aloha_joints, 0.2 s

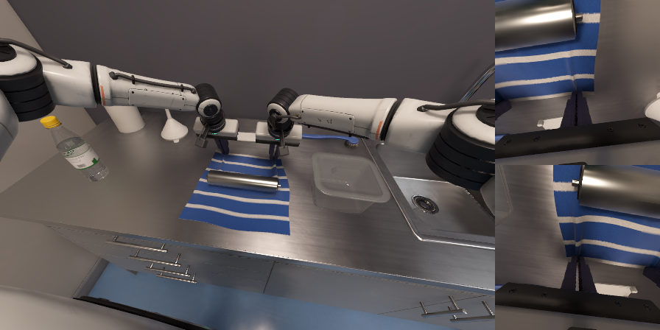R joints 96 0 -108 59 -95 65 -121, 633 20 927, 37 3 -93, -6 100 1, 6. L joints 106 31 -122 84 87 -55 58, 624 205 927, 38 2 -93, -6 100 0, 2. Torso joints 378. Base. Camera 149 17 1349, 69 15 -71, 21 -98 0
[1.853, 0.546, -2.130, 1.463, 1.523, -0.968, 1.017, 0.02, 1.669, -0.001, -1.889, 1.031, -1.651, 1.133, -2.104, 0.05, 0.378, 0.000, 0.000, 0.000]

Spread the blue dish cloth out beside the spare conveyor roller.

[1.863, 0.554, -2.129, 1.477, 1.525, -0.979, 1.018, 0.00, 1.679, 0.003, -1.887, 1.045, -1.648, 1.144, -2.098, 0.05, 0.377, 0.000, 0.000, 0.000]
